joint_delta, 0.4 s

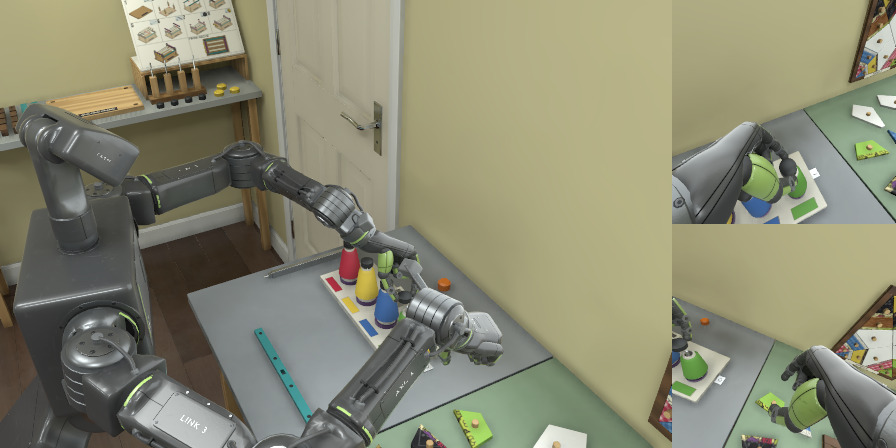R joints 83 52 -68 86 82 -65 31, 595 -237 194, -4 31 -95, 99 13 0, 23, tips 15 20 124, 15 73 125, 7 43 74, -10 40 66, -22 39 59. L joints 88 25 -86 93 56 -63 91, 581 -15 154, 4 -45 -89, -99 -12 1, 12, tips 15 -28 124, 15 -66 126, 7 -44 65, -10 -42 58, -22 -41 52. Torso joints 357. Base. Camera 196 -945 978, 22 81 -55, 96 -28 -3

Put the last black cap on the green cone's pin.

R500500500500500500500501t501500500m500500500r500500500l501501501 L492486497482480501514488t500497499i500504499m500500501r500501502l501501502 B500500500
